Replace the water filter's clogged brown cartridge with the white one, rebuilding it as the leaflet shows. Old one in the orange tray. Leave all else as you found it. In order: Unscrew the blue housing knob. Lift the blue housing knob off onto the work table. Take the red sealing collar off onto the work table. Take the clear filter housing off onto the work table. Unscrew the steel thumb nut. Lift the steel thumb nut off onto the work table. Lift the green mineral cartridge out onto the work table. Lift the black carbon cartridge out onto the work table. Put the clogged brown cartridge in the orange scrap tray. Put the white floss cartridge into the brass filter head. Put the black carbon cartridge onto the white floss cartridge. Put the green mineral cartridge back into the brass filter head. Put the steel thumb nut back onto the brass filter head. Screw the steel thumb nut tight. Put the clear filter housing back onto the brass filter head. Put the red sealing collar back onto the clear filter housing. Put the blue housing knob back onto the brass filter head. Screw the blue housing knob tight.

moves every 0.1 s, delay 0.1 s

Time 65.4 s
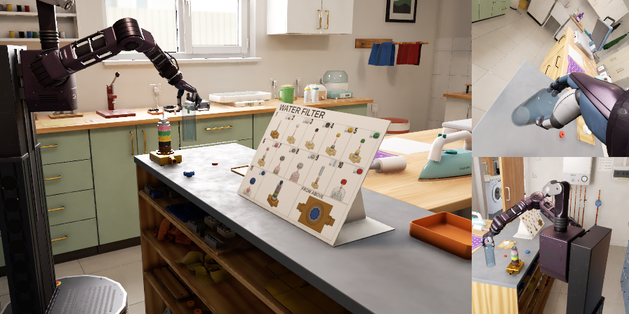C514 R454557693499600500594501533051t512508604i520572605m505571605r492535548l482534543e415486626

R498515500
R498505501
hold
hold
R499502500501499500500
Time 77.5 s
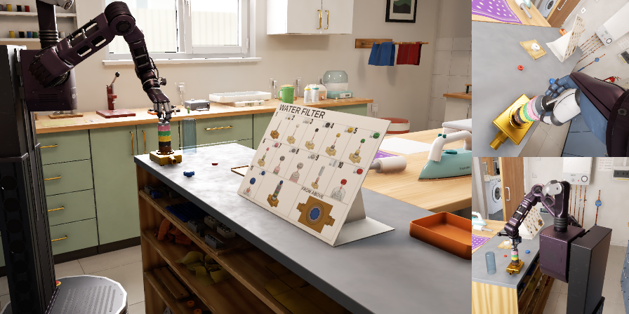C514 R433558660500600500555500416028t513519604i520560605m505559605r492534555l482533550e407470631

R500500501499505500500i500496500m500496500
R499499501500489500500t500501500i500498500m500498500
R498500501500475500500t500508499i500498499m500498499r500500499l500500499
R499499501500460500500t501514497i499496498m500496498r500500497l500500498e493490480
R499499501500449500500t501518496i499493498m500494497l501500498
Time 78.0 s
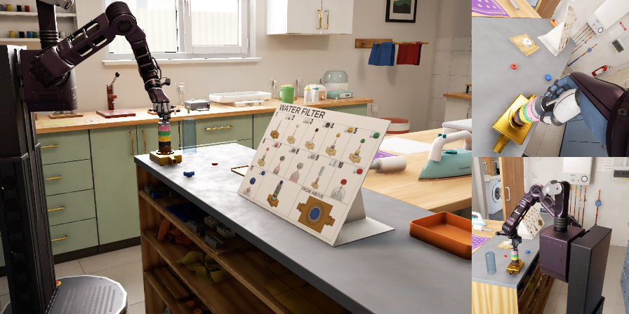C514 R434558659500600500564500424026t513518604i520557605m505557605r492534555l482533550e406468628

R498499501500444500500t500514497i499494499m500495498l501500498e499509445
R498499501501444501500t500514497i499493499m500494498r500500498l501500498e503530425
R499500501501443501500i499491498m500492498r500500498l500500498e499545417
R499500501501443500500r500500498l500500498e491551424
R499499501500444499500r500500498l500500498e484547435
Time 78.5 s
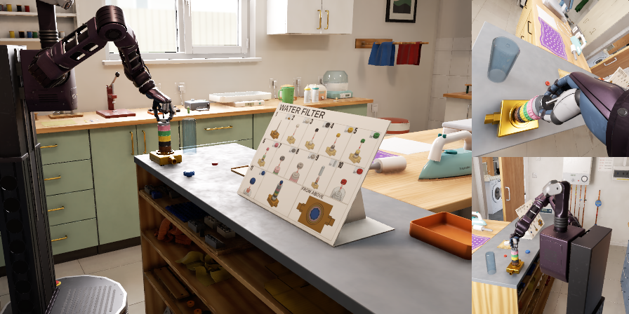C514 R434558659499600500599501512024t513521604i520558605m505557605r492534552l482533547e404482595

R499500500500445500500
R499500501500452500500t500514496i499492498m500493497r500500498l500501498
R498500501501459500500
R499500501501463500500e497508493
R499500501500463500500t500511497r500501499l500501499e501524491
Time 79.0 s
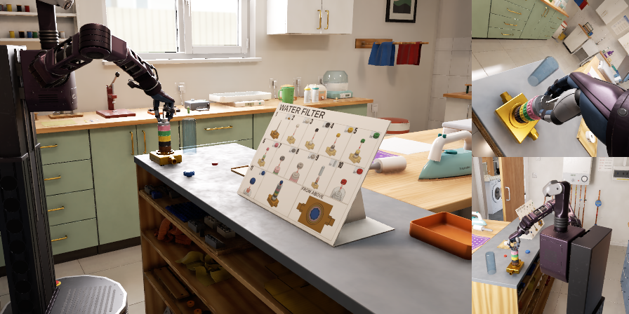C514 R434558659500600499557501582024t513521604i520558605m505557605r492534549l482534544e398489582

R499499501500462501500t500510497i499494498m500495498
R499500500500460501500t500509498m500496499r500501499
R499500501500453500500t501510498m500495499
R498499501501448500500t501512497i499492498m500494498r499501499
R498499501501453500500t501513497i499491498m500492498
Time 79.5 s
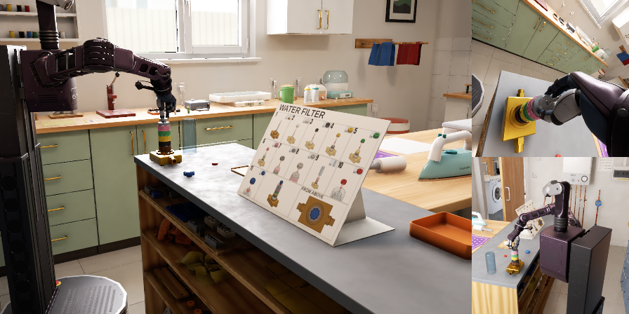C514 R434558659500600499487501599024t513521604i520558605m505557605r492535548l482535543e404503585

R498499501501464500500t501510498i499493499m500494498
R498499500500480499500t500503500i500498500m500498500r501500500
R498499500500492499500t500499500i500501500m500502500
Rt500497500i500504500m500504500
R498500500t500495500i500505500m500505500
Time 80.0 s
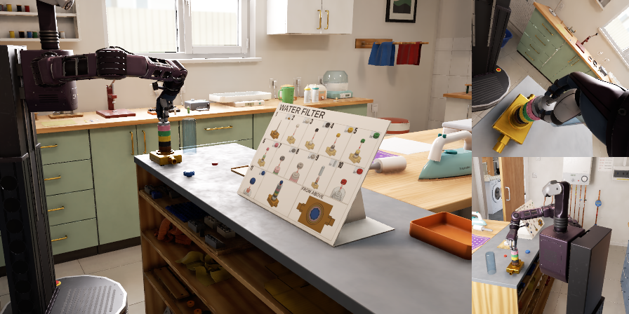C514 R434558659500600500446500584027t513519604i520559605m505558605r492535547l482535543e408506590

R498500501499500500500t500494500i500506500m500507500r500499504l500498502
Rt500496500i500503500r499499503l501498503
Rm501503500r499499506l500499504
R499499501500502500500
R499499501500512500500l500500502e494495491
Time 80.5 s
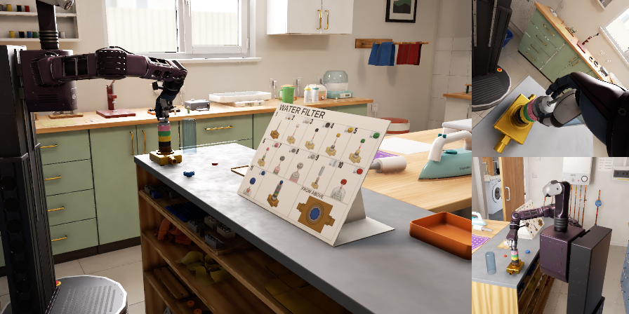C514 R434558659500600500446500584039t512514604i520565605m505566605r492534552l482533547e408505590

R499500500500525500500r500500502
R499500500500540499500i500501500l500500501
R499500500500550499500l500500501e480485476
R499498501500549500500l500500501e483474485
R498498502500542500500l500500501
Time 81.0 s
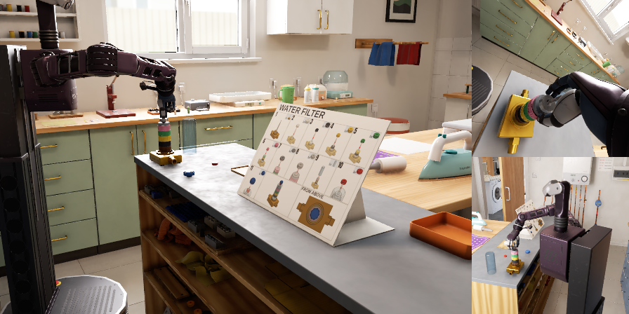C514 R434558659500600499504501600039t513513604i520565605m506566605r492534555l482533549e400498581

R498499502500539500500
R499500501500538500500e496491499
R499500501500539500500l501500501
R500500501500541500500
R501499502500548499500
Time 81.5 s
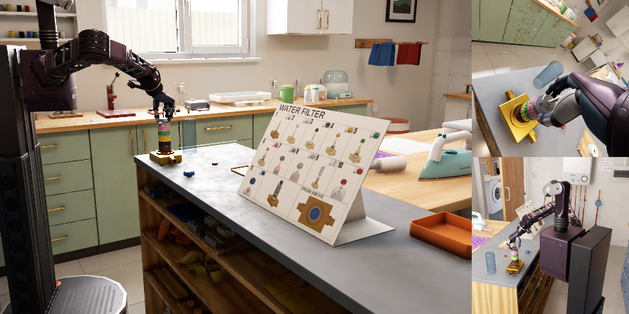C514 R433558659499600499567501574039t513513604i520565605m506566605r492534555l482533550e399493582

R501499502500554499500
R500499502501557499500e522488540
R499499502500557500500e520467555
R499499502499557500500e514453569
R500499501499558500500t500507500i500493500m500493500e505452576
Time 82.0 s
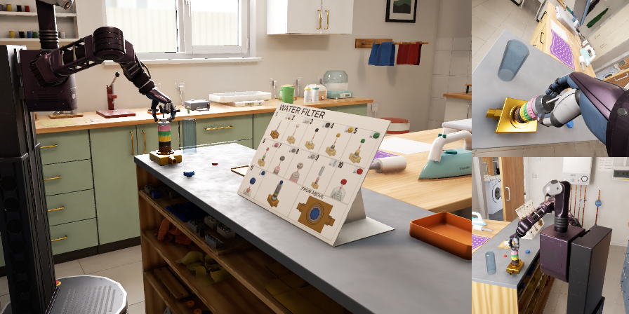C514 R433558659499600501599501490039t513513604i520565605m506566605r492534555l482533550e408483604

R500499500498558499500t500502500i500499500m500499500e497457576
R500499499499556500500t500508499i500496500m500496499r500500499l500500499e492468568
R499498500499548500500t500504500i500495500m500495500r500500501l500499500e494484549
R499498501500536500500i500495500m500495500
R500499501500519500500t500498500i500495500m500496500
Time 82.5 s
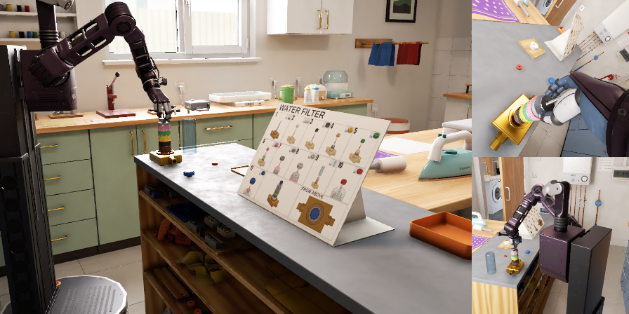C514 R433558659500600500552500415027t512519604i520559605m506559605r492534555l482533550e407470631

R500500500500503500500t501502500i500499500m500499500
R499500501499487500500t502510498i499497499m500497499r500500498l500501499
R499500501500473500500t503517496i499495498m499494498l501500498
R499500501500458500500t502517495i499493498m499493497r500500497l501500498
R500499500500448500500t501516496i499491498m500492497l501500498
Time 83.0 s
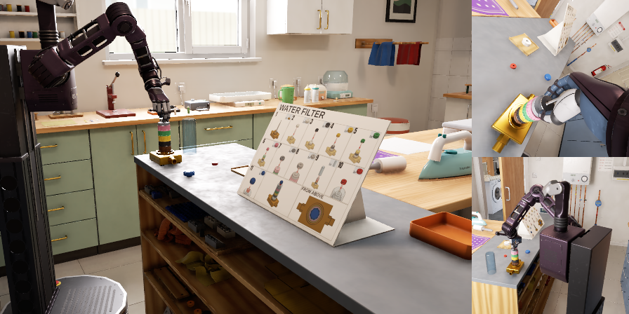C514 R434558659499600500565500424024t513521604i520558605m505557605r492534554l482533549e406469627

R499499500500444500500r500500498l501500498e496506449
R499500501501443500500t500516496m500493498r500500498l500500498e499525430
R499500502501443500500r500500498l500500498e497542420
R499499501501443500500e490550423
R499500501500443500500t500515496r500500498l500500498e484546436
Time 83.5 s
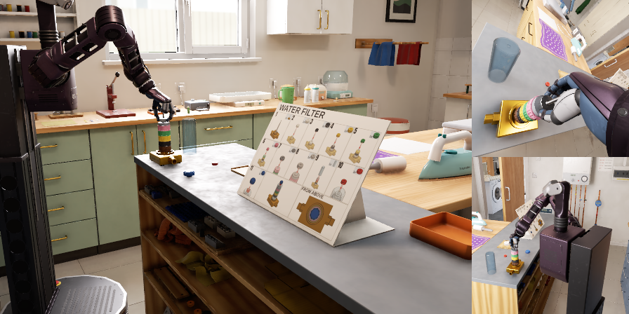C514 R434558659499600500599501512024t513521604i520558605m505557605r492533551l482533546e404482594

R499500501500444500500
R498500501500452500500
R499500501501459500500r500501498l500501499e492499491
R499500501501463501500e497510492
R499500501500463500500e502526491
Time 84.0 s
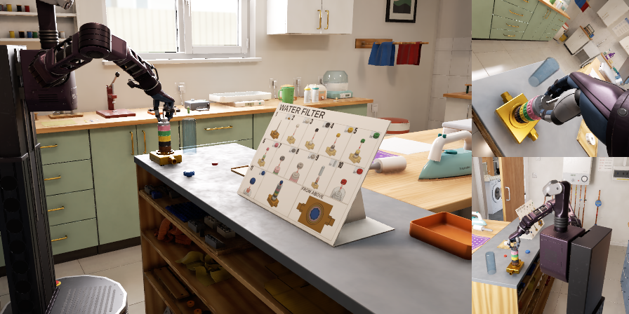C514 R434558659500600500555501584024t512521604i520558605m505557605r492534549l482533544e398489582

R499500500500461500500
R499500500500459500500
R499500501500452500500
R498499501500448500500r500501499l500501499
R498499501501453500500
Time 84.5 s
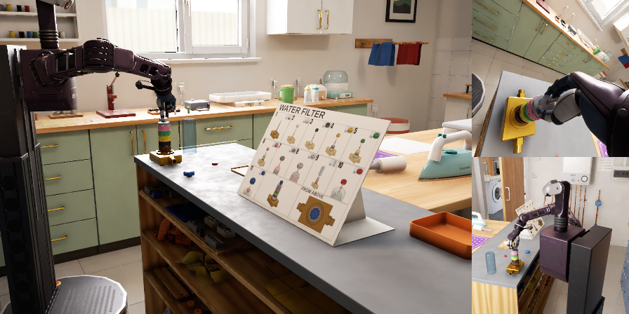C514 R434558659500600499484501599024t512521604i520558605m505557605r492534548l482534543e404503585

R498500501501465500500t500510497i499493498m500494498
R498499501500481499500t500503500i500498500m500498500r500499500l500499501
R498499501499493499500t500499500i500501500m500501500r500499501
Rt500497500i500504500m500504500
R499500500t500496500i500506500m500506500
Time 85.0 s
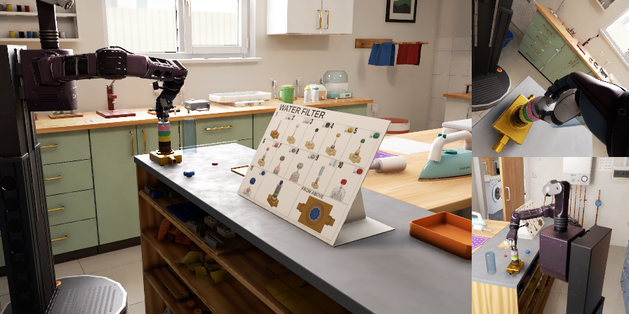C514 R434557659500600500445500583027t512519604i520559606m505558605r492534548l482534544e408505591

Rt501494500i500506500m500507500r500500502l500500502
Rt501496500r500501504
Rr500500504l500501503
R499500501500502500500m501500500l501499504
R499499501500513500500e494496491
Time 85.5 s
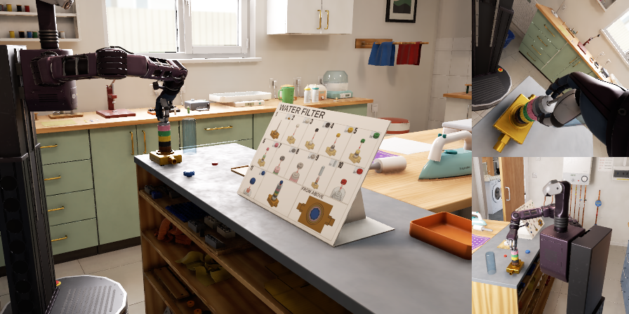C514 R434558659500600500445500584039t512514604i520565605m505566605r492534552l482534546e408505591

R499499501500527500500r500500503l501499503
R499499500500542500500r500500502e482488476
R498500500500550500500
R498499501500548499500r500500501
R498499502500544500500
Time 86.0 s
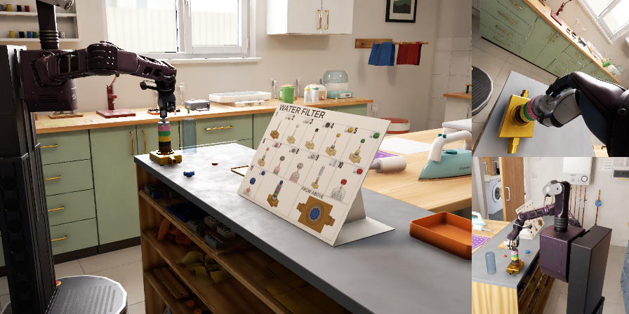C514 R434558659500600499504501600039t512514604i520565605m506565605r492534555l483533550e400499581

R499499502500540500500
R499499501500539500500
R499499501500539500500
R499500501500543500500
R501499501500549499500
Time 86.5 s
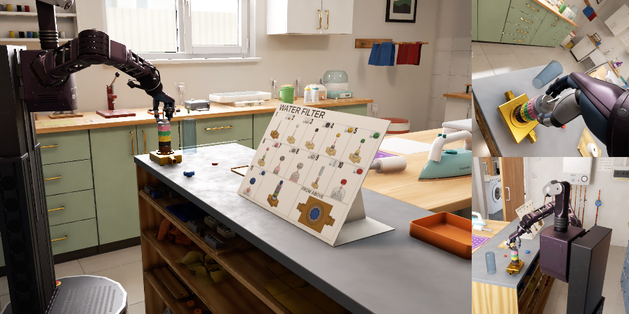C514 R433558659499600499567501574039t512514604i520565605m506565605r492534555l483533550e399493582

R501499502500556499500
R501499503500558499500e523483541
R500500503500558500500e520464559
R500499502499557500500e512452570
R499499500499557500500t500509500i500490500m500490500e503453574
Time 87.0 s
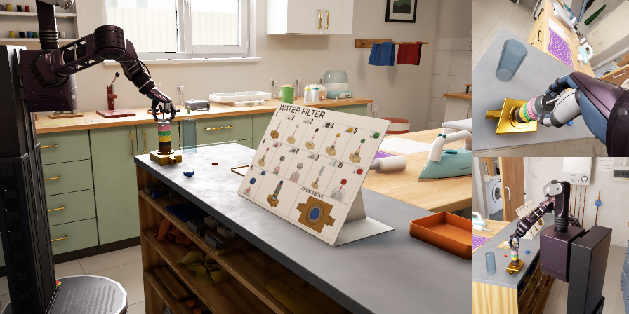C514 R434558660499600501599501486039t512514604i520565605m506565605r492534555l483533550e408482605

R499499499499558499500t500503500i500498500m500498500e496458575
R499498500499555499500i500497500m500498500e493471566
R500498501499546500500t500504500i500499500m500495500e495488546
R499499501500532500500t500504500i500499500m500495500e497497527
R499500500500516500500t500504500m500494500
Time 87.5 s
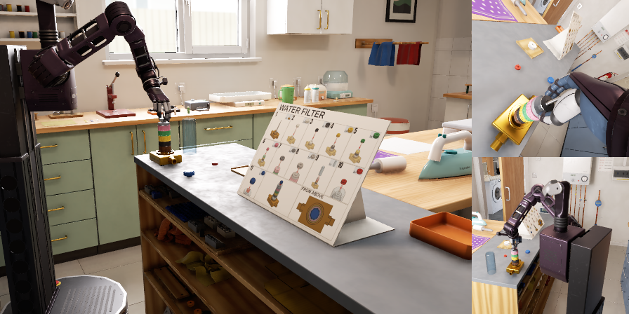C514 R434558660500600500551500414028t512519605i520560606m506559606r492534555l483533550e407470632

R499499500500500500500t501504499i500497499m499498499
R500500501500484500500t502511498i499494499m499495498r499500498l500500498
R500500501500470500500t502517495i499491498m499493496
R500499500500457500500m500493497r500500497e493490478
R499499500500447500500t501513497i500494499m500494498l501500498e495496462
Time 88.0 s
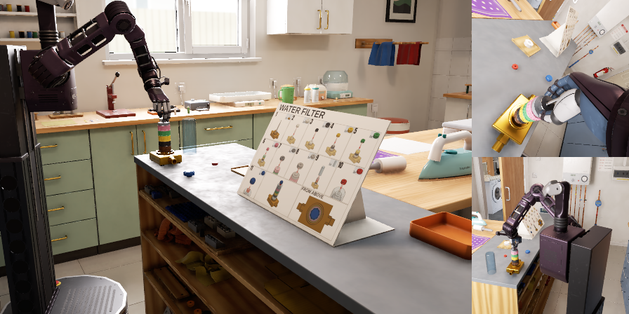C514 R434558659500600500568500426024t513520604i520557605m505556605r491534554l482533548e405467627

R499499501500443501500r500500498e501515439
R499500501500442501500t501514496i499493498r500500498l501500498e502536421
R499500501501443500500t501515496i499491498m500492497r500500498l500500498e496547419
R499499502501443499500t500516496r500500498l500500498e489552425
R499499501500444500500r500500498l500500498e484543441
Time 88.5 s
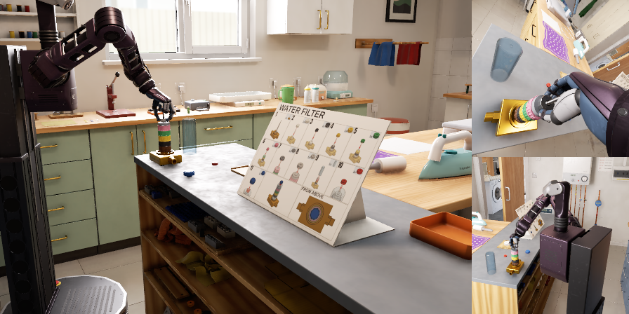C514 R434558659499600500599501517023t513521604i520558605m505556605r492534551l483533546e403484593

R498500501500446500500t500514497i499492498m501493498r500500498
R498500501500453500500t500515496i498491498r500501498l500501499
R498500501501459500500m500492497
R499500501500462500500l500501499e498511493
R499500501500463500500t502515496r499501499e503529492
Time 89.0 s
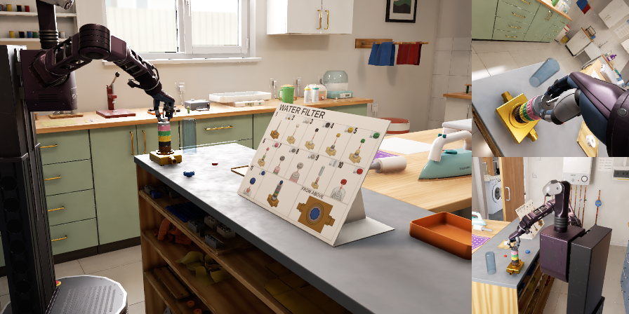C514 R434557659500600500553500585023t512521604i520558606m505557605r492534548l482534544e398490582

R499500500500461500500l500501499
R499500500500457500500t501511497i500493498m501494498
R498500501500451500500t500512497i499492498r500501499
R498499501500449500500t499514496i499491497m500493497
R498499501500455500500t500515495i499490497m500491497
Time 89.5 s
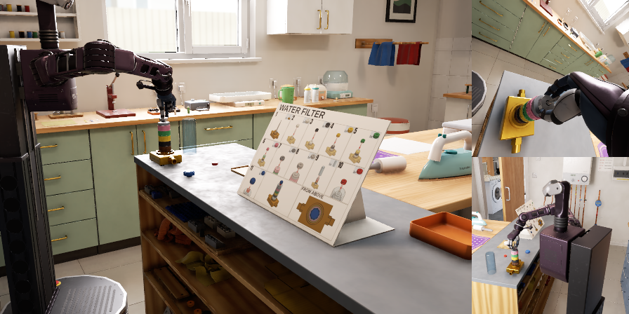C514 R434557659500600500480500598024t512521604i520558605m505557605r491535547l482535543e404503586

R498499501500468500500t501509498i499494499m500495499
R498499501500483500500t501501500i500499500m500499500
R498499500t501498500i500502500m500502500e502497504
Rt500497500i500504500m500504500
Rt500493500i500508500m500508500r500499501l500500501
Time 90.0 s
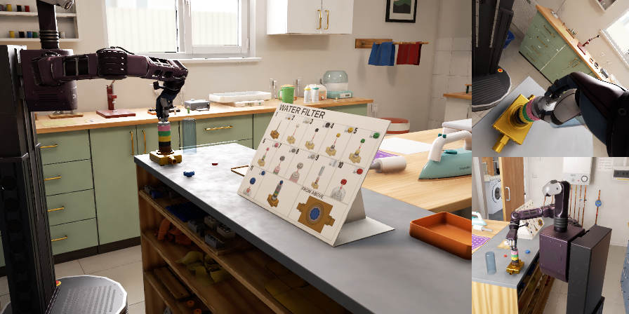C514 R434557659499600500445500583027t512519604i520559605m505559606r492536547l482535543e408505591

Ri500506500m500507499r500499503l500499503
Rt500496500i500503500m500504500r500499506
Rt500499500m500501500r500499505l501499504
R499500501500501500500l500500503
R499500501500510500500r500500502
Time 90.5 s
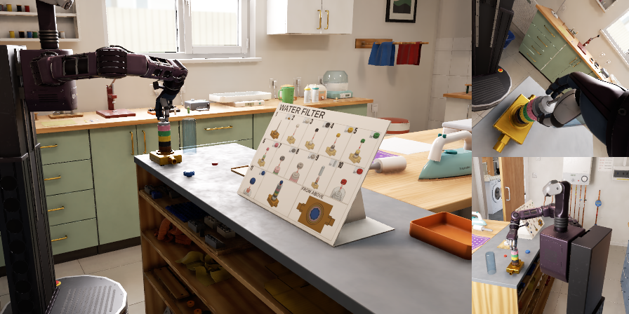C514 R434557659500600500445500583040t512513604i520565605m505566605r492534552l482533547e408505591

R499500501500522500500r500500502l500500501
R499499500499537499500l500500501
R498499500499549499500r500500502e479484474
R498499501500551499500l500500501
R498499502501546500500
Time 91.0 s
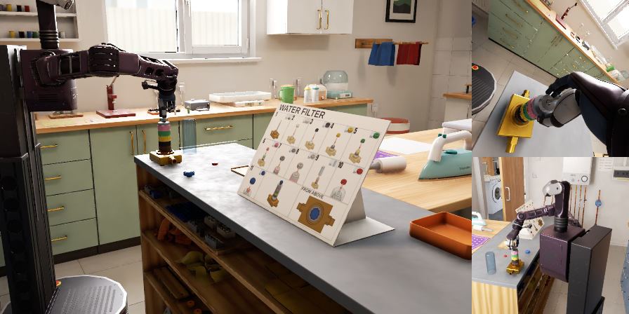C514 R434558659500600499499501600040t512513604i520565605m505566605r492534555l482534549e401499581

R499499502501542500500l501499501
R499499501500541500500
R499500501500541500500
R499500501500543500500
R500499502500549500500
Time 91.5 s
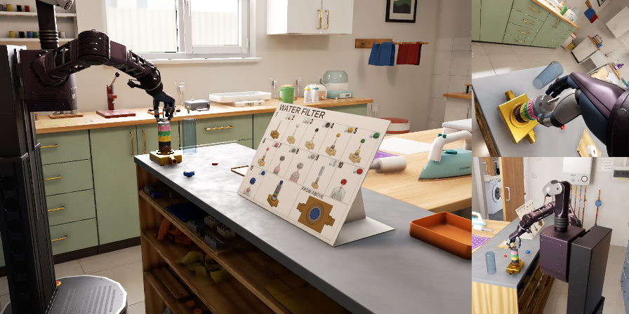C514 R433558659499600499566501575040t512513604i520565605m505566605r492534556l482533550e399493581

R501499502500555499500
R501499502500558499500e523485541
R500499502500558499500e520465557
R499499502499558500500e513451569
R499499501499558500500t500508500i500491500m500491500e505452575
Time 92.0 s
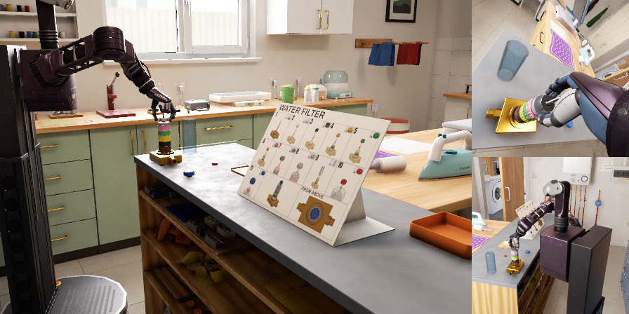C514 R433558659499600501599501489040t512513604i520565605m505566605r492534556l482533550e408482604

R500499500499558500500t501503500i500498500m500498500e497458575
R500499500499555499500t500501500i500498500m500498500e492469567
R500498500499546499500t500504500i500494500m500494500e495486547
R499498501499533500500i500494500m500494500e497495529
R499499500500517501500i500494500m500494500
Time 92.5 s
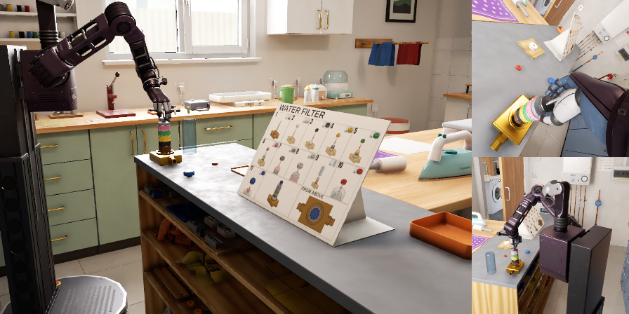C514 R434557659500600500552500415028t512518605i520558606m505559606r492534556l482533550e407470631

R499500501500502500500t501503499i499497499m500498499
R499500501500486500500t502510498i499495498m500496498r500500498l500500499
R499500501500471500500t503516496i498492498m500493497l500500498
R499499501500457500500t502517496i499491498r500500497e493491477
R499499501500448500500t502517495m500493497l501500498e494495464
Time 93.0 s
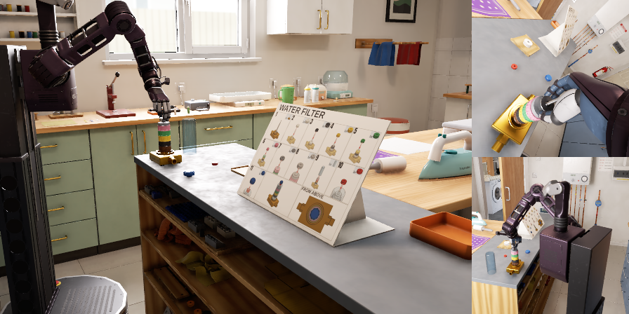C514 R434557659500600500567500426024t513520604i520557606m505556605r492534554l482533548e405468627

R499500501500444500500i499490497r500500498l501501498e500513442
R499500501501444501500r500500498e503534423
R499500501501444500500t501515496m500492497r500500498l500500498e498547418
R499499502501443500500e489551425
R498499502500443500500r500500498l500500498e483545439
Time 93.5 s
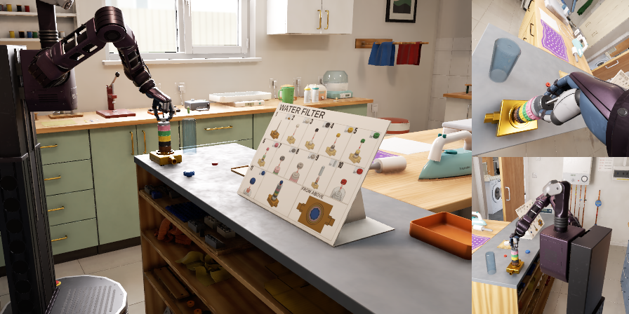C514 R434557659499600500599501514023t513521604i520557605m505556605r492534551l483533546e403483593

R498500501500445500500
R498500501500452500500
R498500501500458500500r500501498l500501499
R498500501500461500500e498512492
R499500500501461500500
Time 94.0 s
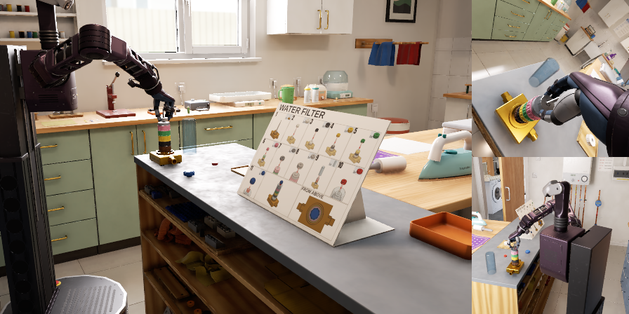C514 R434557659500600499553501585023t513521604i520557605m505556605r492534548l482534544e398491582

R498500500501460501500
R498499500500456500500
R498499501500450500500t500515496r499501499l500501499
R498499501500449500500
R498499501500456501500e518510524
